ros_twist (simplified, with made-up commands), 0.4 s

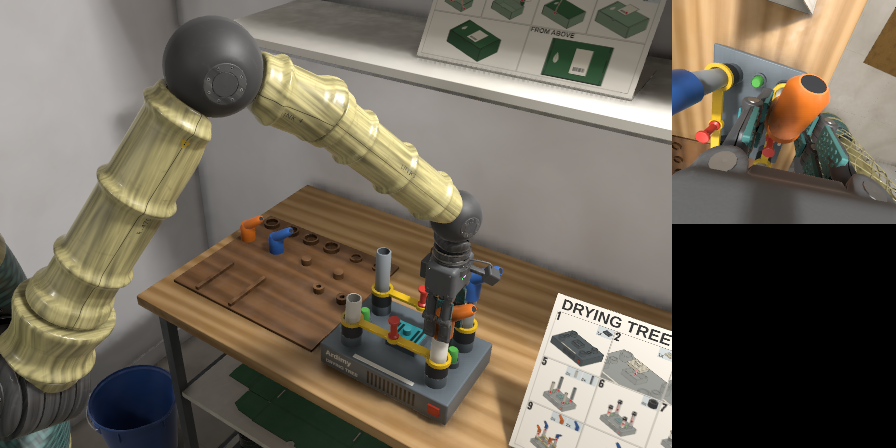R 630 -601 211, 0 0 -100, -100 2 0, 38. Camera -209 -933 988, 70 47 -54, 56 -83 0

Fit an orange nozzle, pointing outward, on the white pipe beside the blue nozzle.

twist: {linear: {x: -0.001, y: 0.005, z: -0.016}, angular: {x: 0.00, y: 0.00, z: -0.02}}
gripper: {position: 0.030}
